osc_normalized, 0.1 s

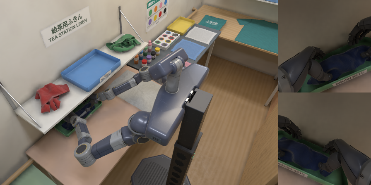R 664 36 51, 31 33 -89, 95 -4 32, 45, tips 15 17 125, 21 77 125, 4 77 125, -13 77 121, -27 80 110. L 666 173 47, 29 -30 -91, -95 3 -31, 69, tips 15 -5 125, 21 -89 125, 4 -89 125, -13 -89 121, -28 -91 108. Base. Camera -219 729 1279, 36 -59 -72, -85 -52 0

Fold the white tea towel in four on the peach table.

[-0.004, -0.003, 0.019, 0.001, -0.009, 0.000, 0.07, 0.000, 0.000, 0.000, 0.000, 0.000, 0.000, 0.000, 0.000, 0.000, 0.000, 0.000, 0.000, 0.000, 0.000, 0.000, 0.001, 0.001, 0.029, 0.002, -0.018, -0.007, -0.44, 0.000, 0.000, 0.000, 0.000, 0.000, 0.000, 0.000, 0.000, 0.000, 0.000, 0.000, 0.000, 0.000, 0.000, 0.000, 0.000, 0.000, 0.000]
